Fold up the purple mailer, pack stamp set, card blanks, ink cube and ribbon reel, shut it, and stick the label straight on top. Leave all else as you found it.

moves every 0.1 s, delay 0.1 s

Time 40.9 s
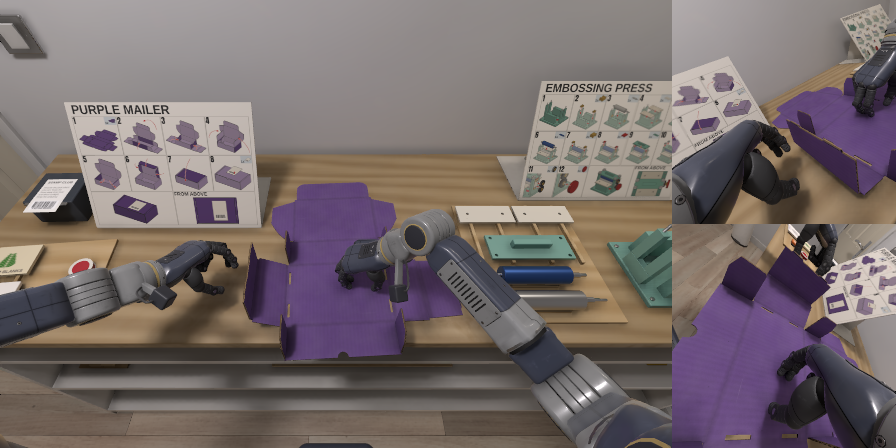C550 R513656341509599504405508529040t515519625i524574626m506574625r490540566l478539560e580617275 L442641338540591513472526408040t515480625i523426626m506426625r490460566l479461560e372560258 E500550

hold
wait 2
L500501501
L500501502
hold
L501500500
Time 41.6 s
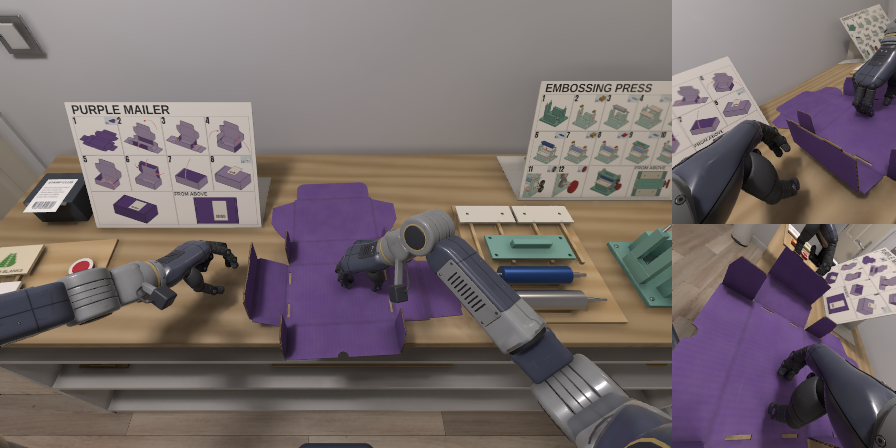C550 R513656341510599504405508529040t515519625i524574625m506574625r490540566l478539560e580618275 L442642339540591513472526408040t515480625i523426626m506426625r490460566l479461560e372559259 E500550

hold
hold
R500510499 L501496495500498501500t500509500i500492500m500492500
R500511499 L503490487500495502500t500517500i500483500m500483500
R500512499 L506484479501492504500t500524500i500476500m500476500
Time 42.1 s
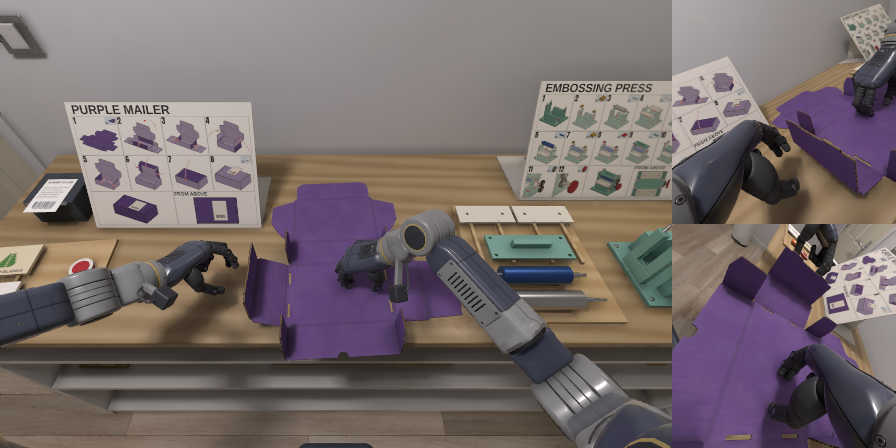C550 R513656341510599504405508529040t515519625i524574625m506574625r490540566l478539560e580618275 L443641338539591514473526407042t515482625i523425626m506424626r490460566l479461560e372560257 E500550

R500513499i502519501 L509481474502490505500t500522499i500476498m500475499e500526454
R501514499 L511481474503489505500t500517497m500484499e505531456
L513484478503489506500t500509498e511539463
L521488485502490507500t500504499e517551481
Ri501520501 L531491491503491507500e522558502
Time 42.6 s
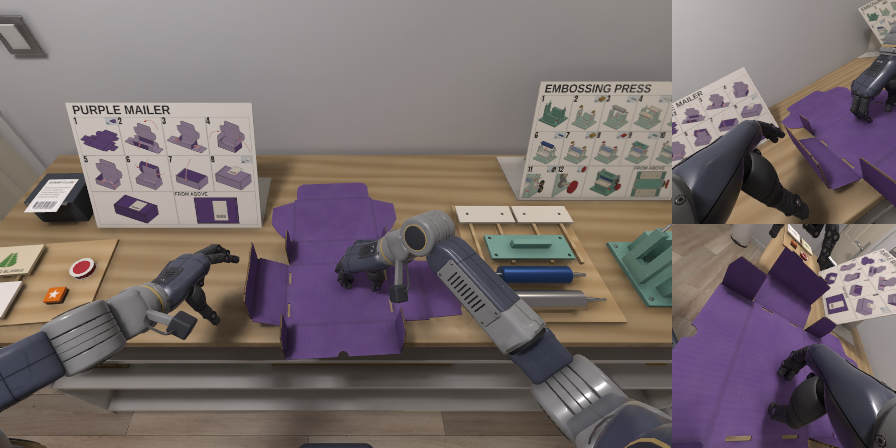C549 R513656342509599505405507529040t515519625i524573625m506574625r490540566l478539560e580618276 L447632325527593524488528405096t515511623i523395624m506395625r490460566l479461560e374576235 E500550

L536494495503491506500
L538496498503492505500
L538499496504492505500
Ri502521501 L538503492505491505500
L536507489505491505500e543537525
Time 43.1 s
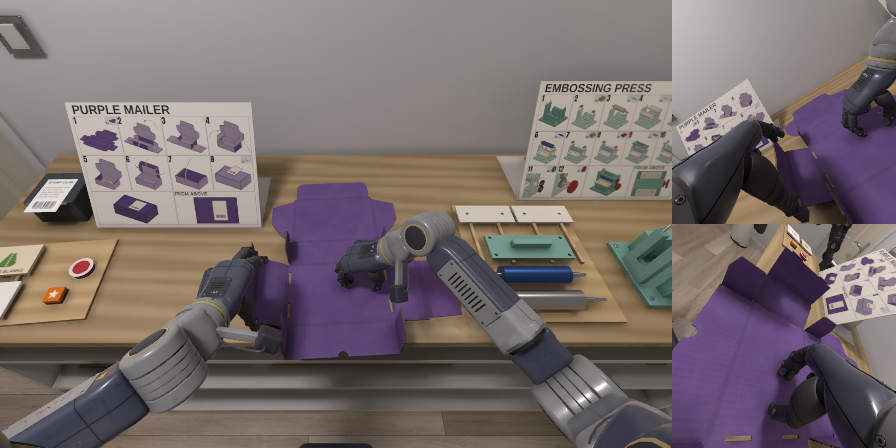C549 R512656342509600504404507529040t515519625i524573625m506574625r490540566l478539560e580618275 L466628321513593534501534406096t515512623i523395624m506394625r490460566l479461560e391608243 E500550

L535510488506491505500e538526530
L531514487507491505500e535519527
L526517485509492505500e532514521
L521518485510492505500e529512516
L517518485510493505500e527510510
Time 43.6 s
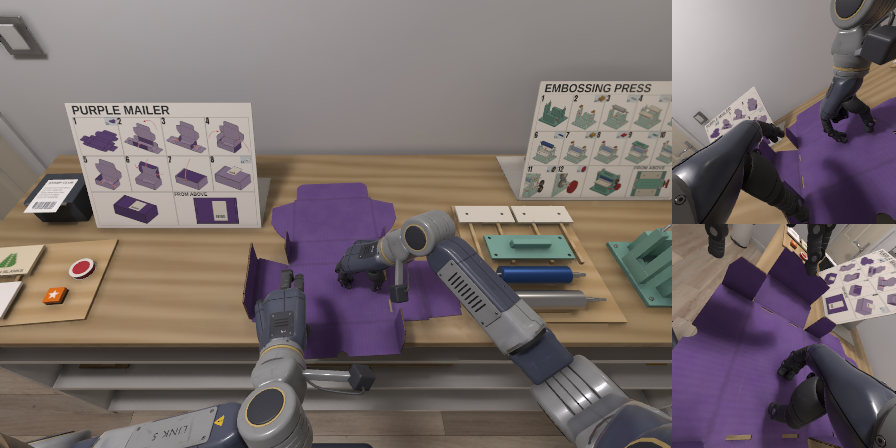C549 R512656342508600504404507529040t515519625i524574625m506574625r490540566l478539560e579618275 L483634314497588547513547413096t515512623i523395624m506394625r490460566l479461560e412622257 E500550

L513521487510494504500e521508504
L509526491511496504500e516506499
L505528496510498503500
Ri501521500 L501526501507499502500
R499515499 L500520503504500501500
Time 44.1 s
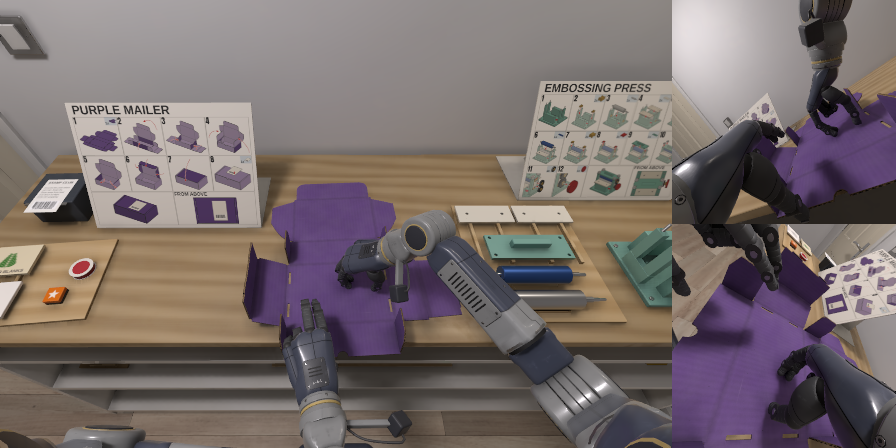C549 R512656342508600505404507529040t515519625i524574625m506574625r490540566l478539560e579618276 L489645308486577562517564425096t515512623i523395624m506394625r490460566l479461560e423626259 E500550

L499515503503500501500
L499509502
L499504502
hold
hold
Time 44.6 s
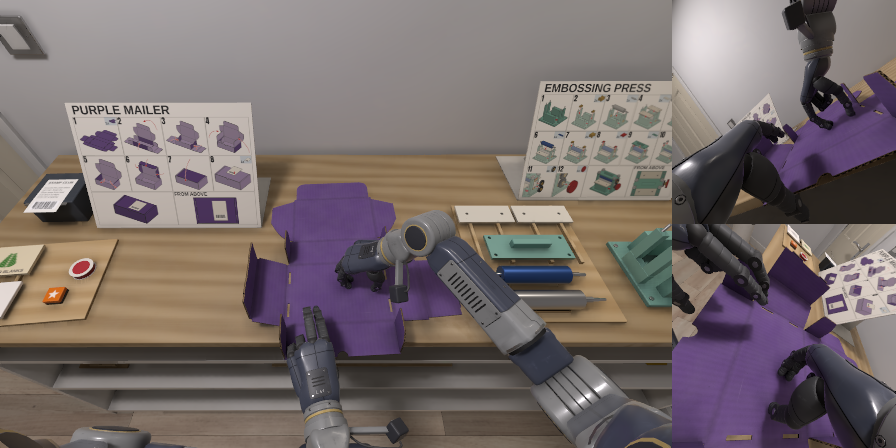C549 R512656342508600505404507529040t515519625i524574625m506574625r490540566l478539560e579618276 L489653309484572568517570430096t515512623i523395624m506394625r490460566l479461560e424626259 E500550

L499500501
hold
hold
L498501502
Ri502520501
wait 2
L499503507
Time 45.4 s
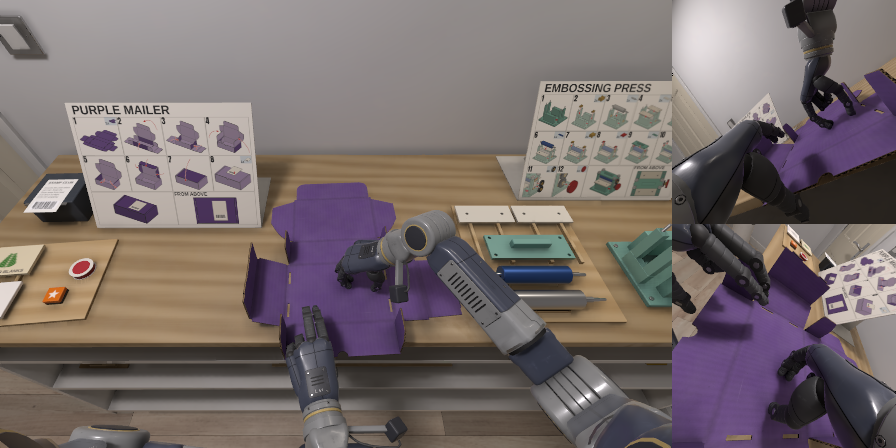C549 R512656342508600505404507529040t515519625i524574625m506574625r490540566l478539560e579618275 L489653309484572568517569430096t515512623i523395624m506394625r490460566l479461560e424626259 E500550

L499505512
L498504513
Ri501519501 L498502511
hold
L499501503
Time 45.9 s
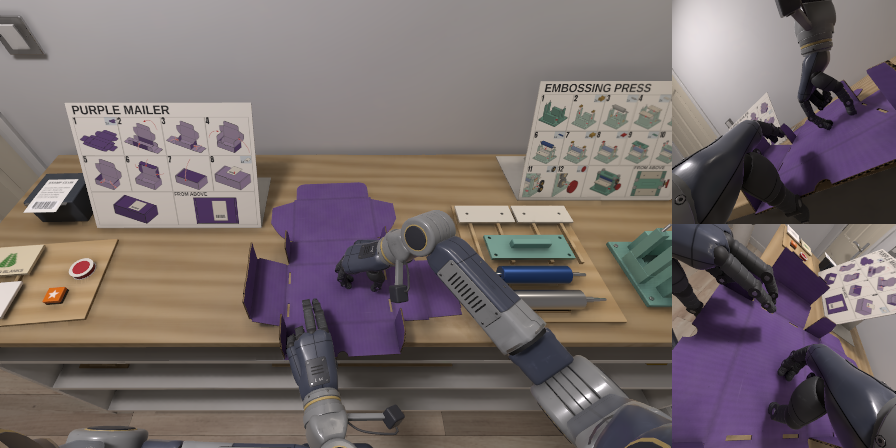C549 R512656342508600505404507529040t515519625i524574625m506574625r490540566l478539560e579618275 L489654314484572567517569430096t515513623i523395624m506394625r490460566l479461560e424626259 E500550

L499498502
L499495501t501497501
L499493501499500500500
L499491502498500499500t501496501
L498489505495500499500t501495501
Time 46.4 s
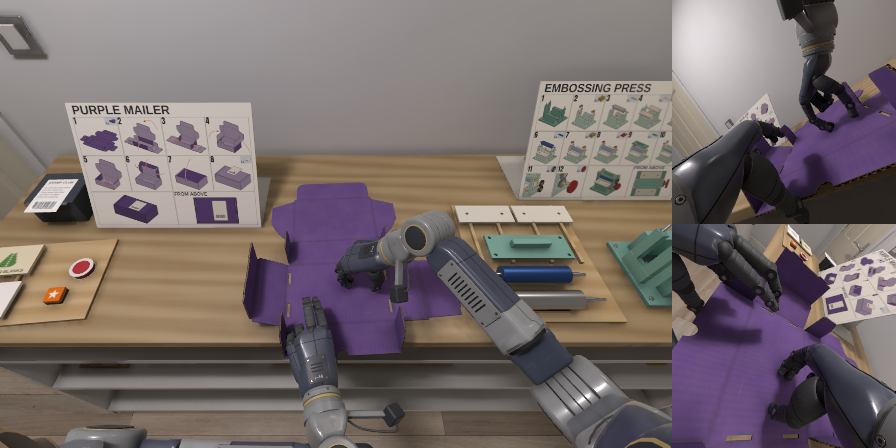C549 R512656342508600505404507529040t515519625i523574625m506574625r490540566l478539560e579618276 L489652314484572567516569429096t515515622i523395624m506394625r490460566l479461560e423626259 E500550

L498488508492500498500t501494502
Ri502518502 L497488512487502497500t501492503e494499494
L496488517481504496500t501490504e493499493
L496490521477508496500t501488504e494499493
R500515499 L498494522476511496500t500496501e499501491
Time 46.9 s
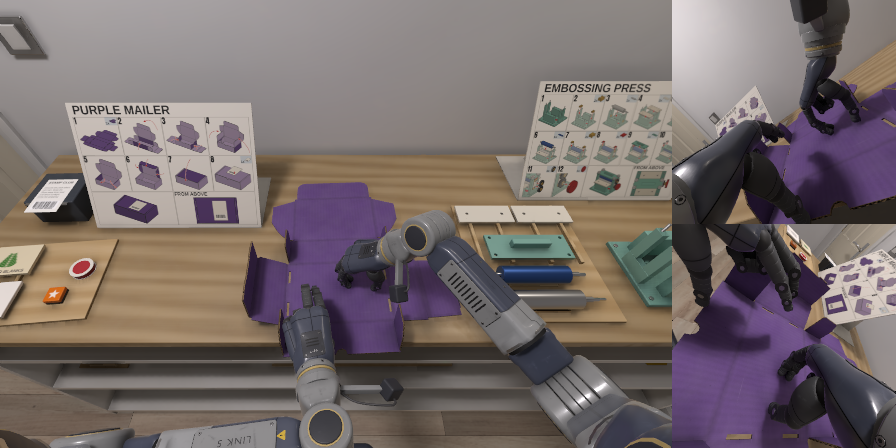C549 R512656342508600505405507529040t515519625i523574626m506574625r490540566l478539560e579618276 L488646318489586551517552416096t515513622i523395624m506394625r490460566l479461560e421626258 E500550

Ri502518500 L499496517481510497500t500502500e506504491
L501498511487507498500t500504499e513506489
L501500509490506499500e519508485
Ri502518500 L500501508491505500500e524508485
L500501509491504500500e524506491
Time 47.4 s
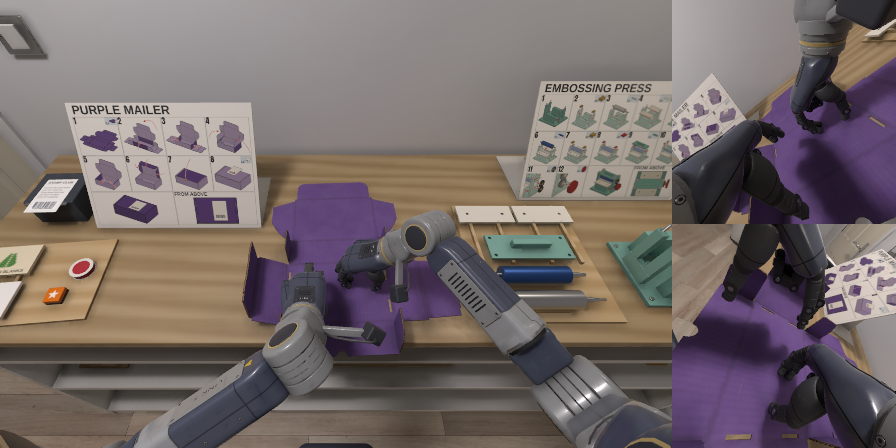C549 R512656342508600505405507529040t515519625i524574625m506574625r490540566l478539560e579618275 L489645325499598521503521402096t516511623i523395624m506394625r490460566l479461560e426628251 E500550

L500503509490505500500e513502508
L499505510488507500500e495496531
Ri502517501 L499504513486507500500e487490544
L499504513486506501500e489486544
L499508512485504501500
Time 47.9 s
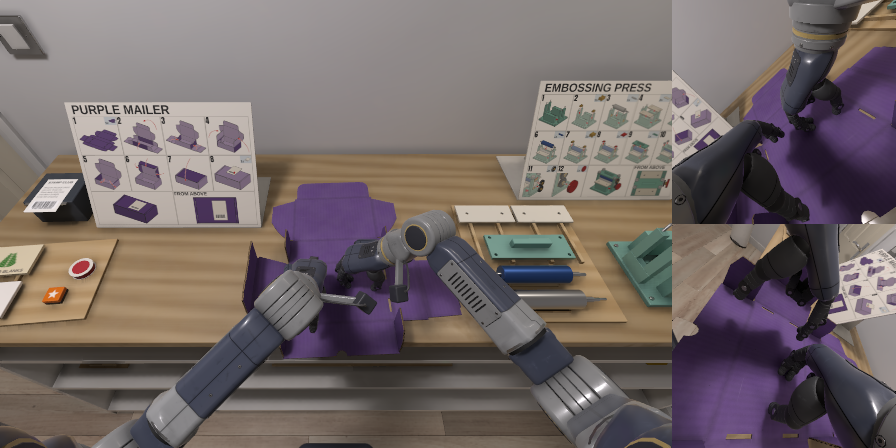C549 R512656342508600505405507529041t515519625i524575625m506574625r490540566l478539560e579618275 L489646329499600499492499400096t515512623i523395624m506394625r490460566l479461560e429627260 E500550

L499512511483501501500
Ri502517502 L500514507483500502500
L500515502486500502500
L499511500492500500500
L498506499496500500500
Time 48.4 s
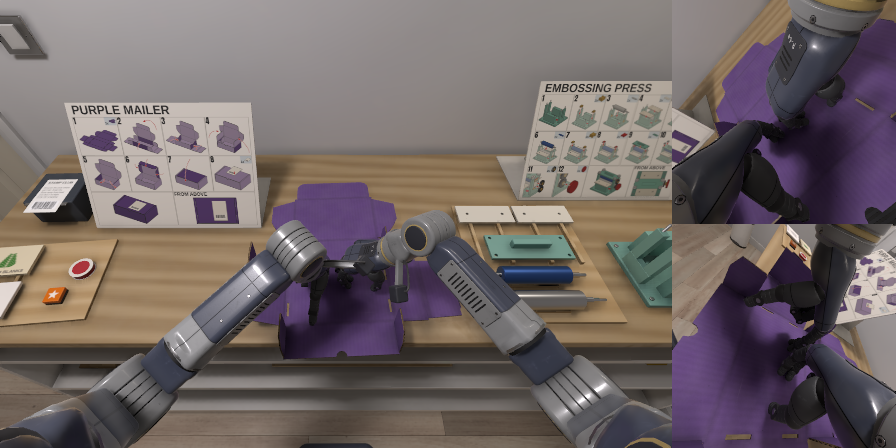C550 R512656342508600505405507529040t515519625i524574625m506574625r490540566l478539560e579618275 L489652332496595470489470405096t515512623i523395624m506395625r490460566l479461560e429621277 E500550

Ri501517501 L498506498m501498501
hold
Lm501498502
Ri502517500
hold
hold
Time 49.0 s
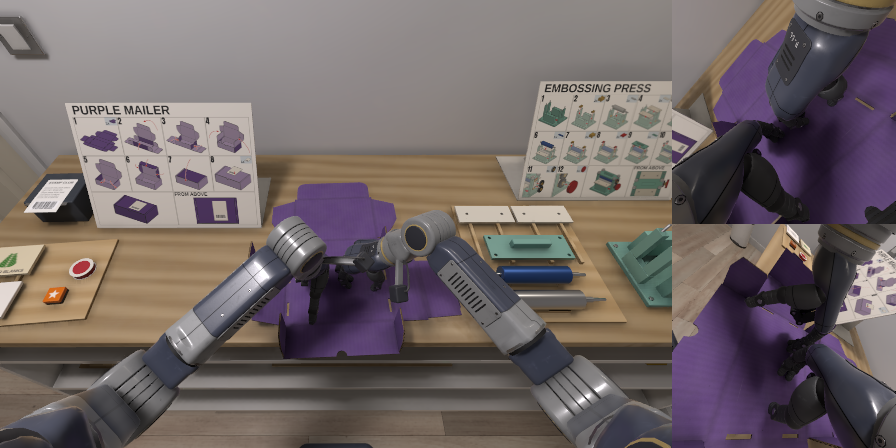C549 R512656342508600505405507529040t515519625i523574626m506574625r490540566l478539560e579618276 L489652332496595469489469406096t515512623i523395624m506395625r490460566l479461560e429621278 E500550

Lm500497501
hold
hold
L499507498
Lm500496500
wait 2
Lm501495500
hold
L499494492
L499477483498500500500
Ri502516502 L499474478504498500500m500501500
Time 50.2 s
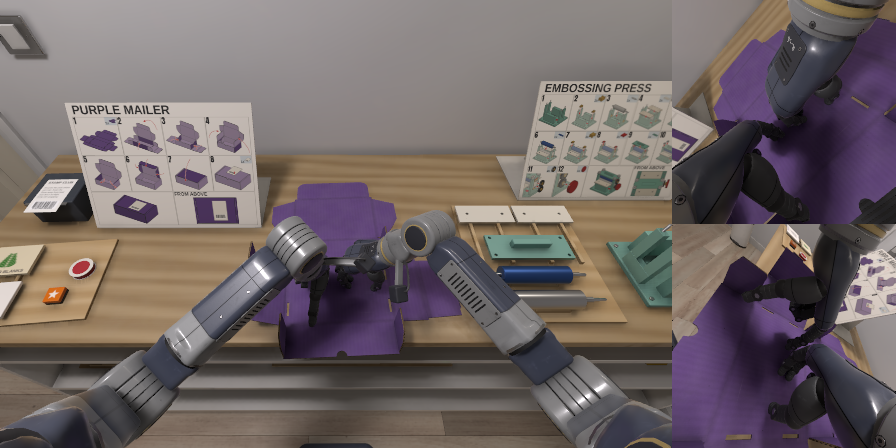C549 R512656342508600505405507529040t515519625i524574625m506574625r490540566l478539560e579618275 L489649329496595468489468406096t515512623i523395624m507390626r490460566l479461560e429621278 E500550

L499484475511496500500m499503500e498510479
L499492477514495500500e498513468
L499496482515495500500m500502500e502514462
L499498486515496500500m500501500e505513459
L498500489514496500500e507512455
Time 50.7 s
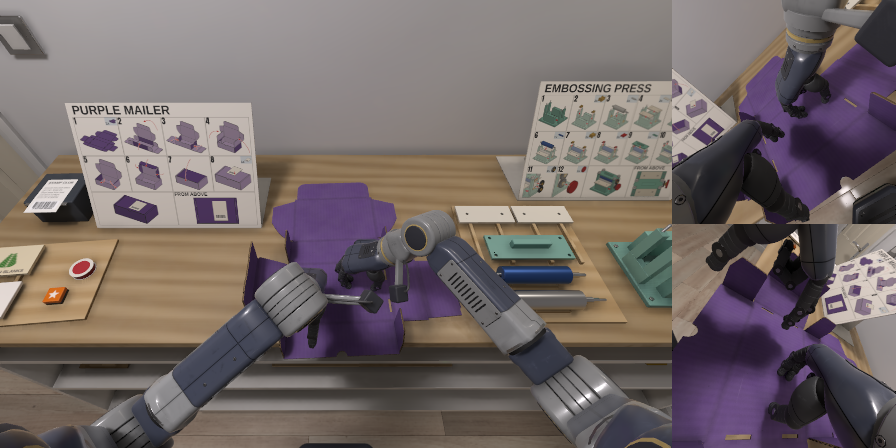C549 R512656342508600505405506529040t515519625i524574626m506574625r490540566l478539560e579618275 L489642318498600491496491401096t515512623i523395624m506393625r490460566l479461560e429626265 E500550

L499498492514496500500e504507463
L501497493513496500500e490499485
Ri502517500 L500500492512496500500e476493506
L499502492513496500500e471490518
L499502491514496500500e476489520
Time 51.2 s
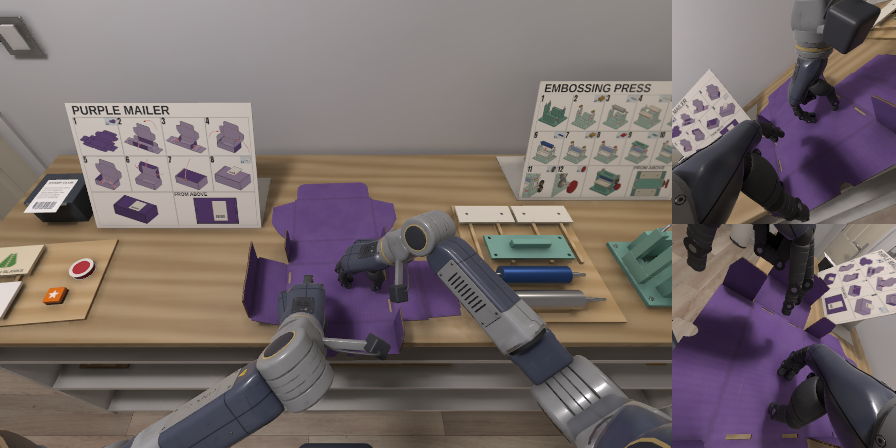C549 R512656342508600505405506529040t515519625i524574626m506574625r490540566l478539560e579618275 L488641314498599517505517402096t515512623i523395624m506393625r490460566l479461560e425628252 E500550

L500502491515495500500
Ri501517501 L500502492516495500500
L500503493516494501500
L500505494515493502500
L501507494514494503500
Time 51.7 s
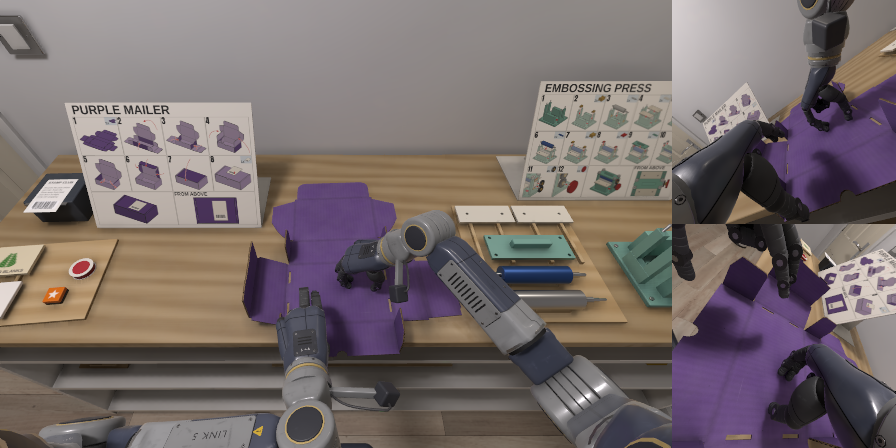C549 R512656342508600505405507529040t515519625i524574625m506574625r490540566l478539560e579618275 L488642311493589546514546412096t515512623i523395624m506393625r490460566l479461560e418624261 E500550

L501510496514495504500
L501516498513497503500
L500522500511499502500
L500521501508500502500
L500517501505500501500
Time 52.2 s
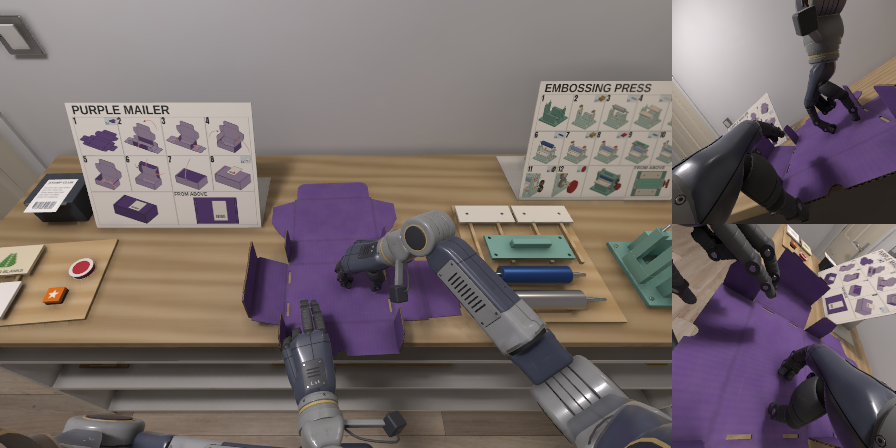C549 R512656342508600505405507529040t515519625i523574625m506574625r490540566l478539560e579618275 L488649310486574565516567428096t515512623i523395624m506393625r490460566l479461560e422625262 E500550

Ri502517502 L499511501
L499504501500500500500
hold
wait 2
Ri502517500
hold
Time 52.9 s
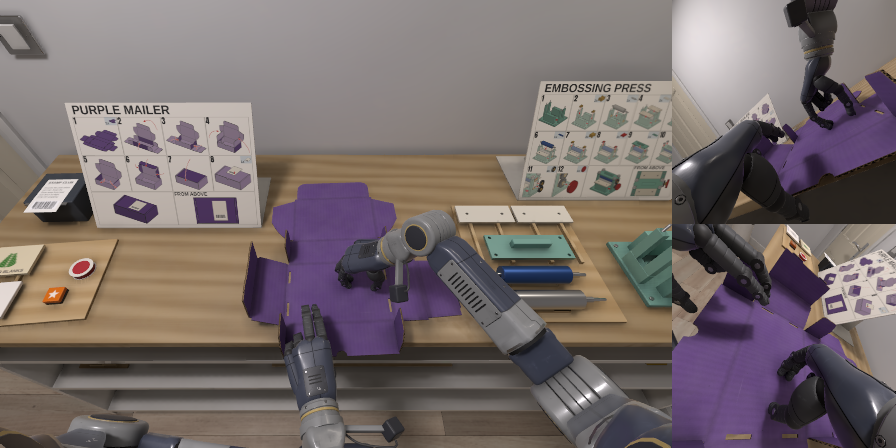C549 R512656342508600505405506529040t515519625i524574626m506574625r490540566l478539560e579618275 L489653310485572568516570430096t515512623i523395624m506393625r490460566l479461560e423625262 E500550

hold
hold
hold
Ri502517501
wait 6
L499504506
L499506512
L499505513
L499502510e500501495
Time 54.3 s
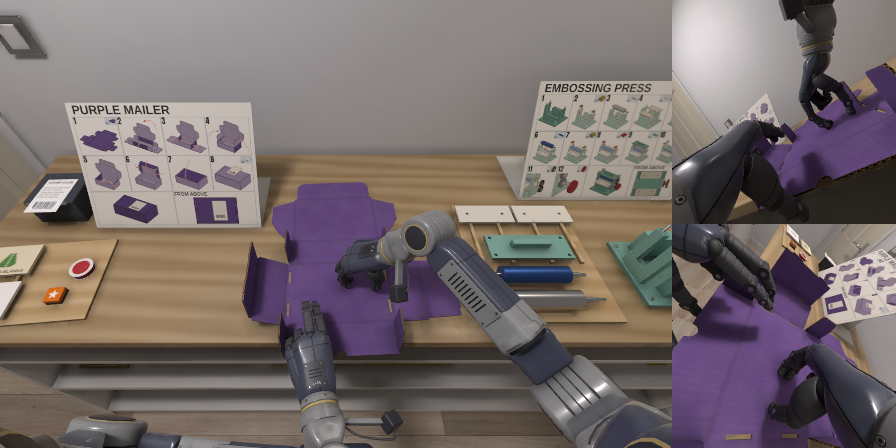C549 R512656342508600505405507529040t515519625i524574625m506574625r490540566l478539560e579618275 L488654313485572568516569430096t515512623i523395624m506393625r490460566l479461560e423625261 E500550

L499501506e500501496
L500500502500500500500
L499497501
L499495500
L499493500499500500500
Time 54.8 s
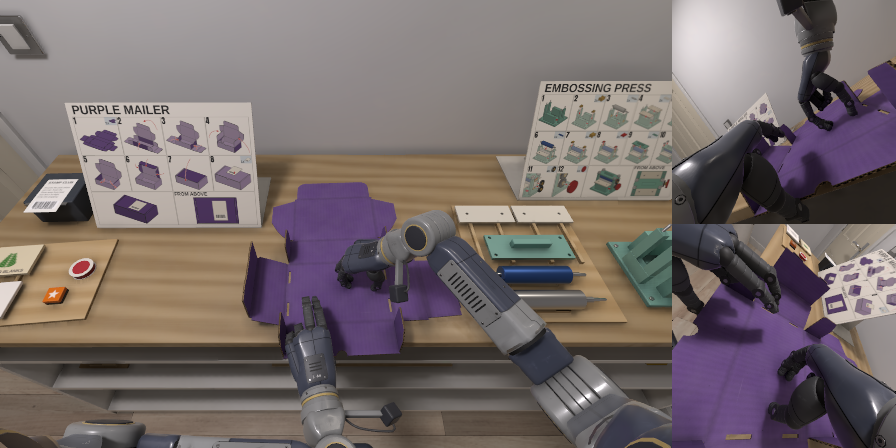C549 R512656342508600505405507529040t515519625i524574625m506574625r490540566l478539560e579618275 L488654315485572568516569430096t515512623i523395624m506393625r490460566l479461560e423626260 E500550

L500491502498500499500
L499489504495500499500
L498488507491500498500t500499500
L497487511486501497500
L497488515482504496500t500497500
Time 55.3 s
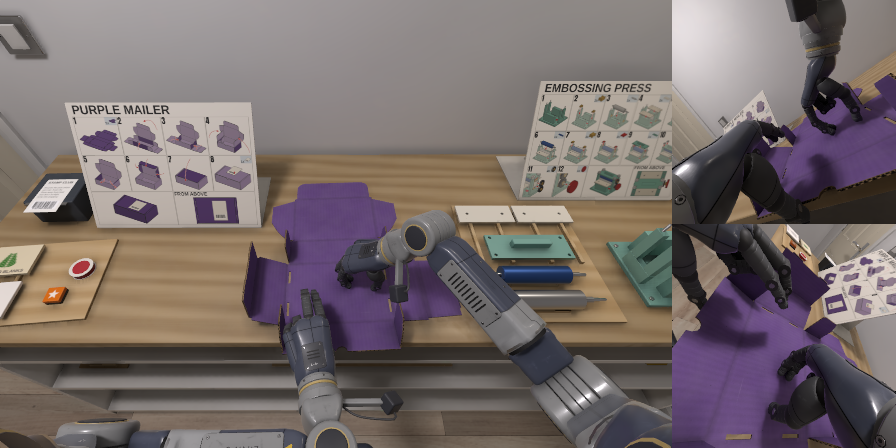C549 R512656342508600505405507529040t515519625i524574625m506574625r490540566l478539560e579618275 L488648316487579559517561422096t515514622i523395624m506393625r490460566l479461560e421625261 E500550

L497490520477508496500t500495501
L498492523475512497500t499493502
L499495520478511498500t498493502e507505487
Ri502516501 L499498517482509498500e520510483
L498500516484509499500t496492502e521508493
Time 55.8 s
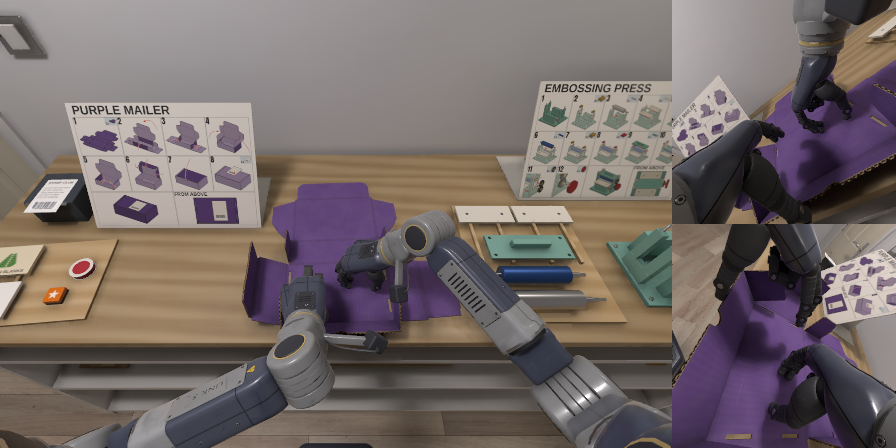C549 R512656342508600505405507529040t515519625i524575625m506574625r490540566l478539560e579618275 L488645323497596527506527404096t518515622i523395624m506393625r490460566l479461560e420625257 E500550

L498504516482510500500e508499521
L499507519480511501500t495494501e496488545
L499508520479509501500t494494501e495483550
Ri502515501 L498511518480505502500
L499515512482501502500
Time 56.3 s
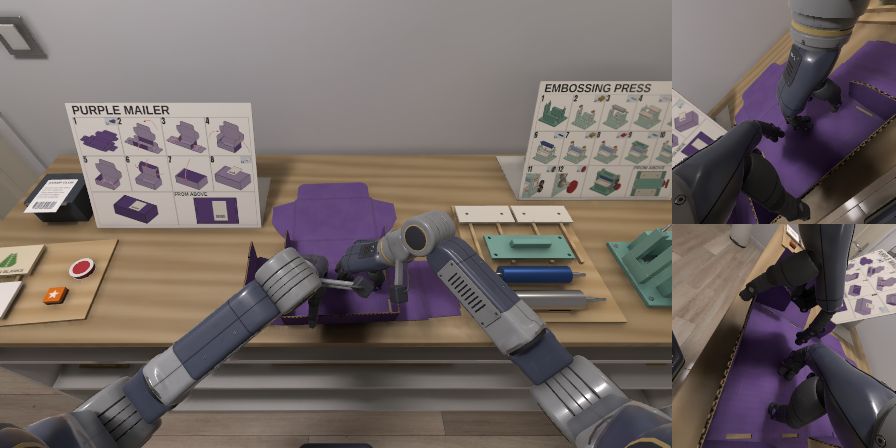C549 R512656342508600505405507529041t515519625i524575625m506574625r490540566l478539560e579618275 L489647331498599487488487402096t516511623i523395624m506393625r490460566l479461560e424623270 E500550

L499518506484500501500t495496501
L499516502488500501500
Lt498495501
L498508501t499493501
Ri502515501 L498508501499500500500t500493501
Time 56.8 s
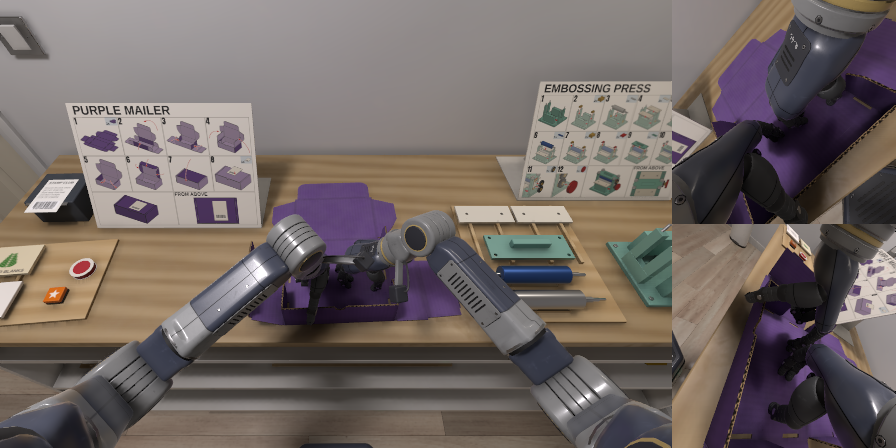C549 R512656342508600505405507529041t515519625i524575625m506574625r490540566l478539560e579618276 L489652332496595468488468406096t512514622i523395624m506393625r490460566l479461560e426618281 E500550

L498508502
Lt500496501m500502500
hold
Ri502514502 Lm500501501
Lt500495501m500501501
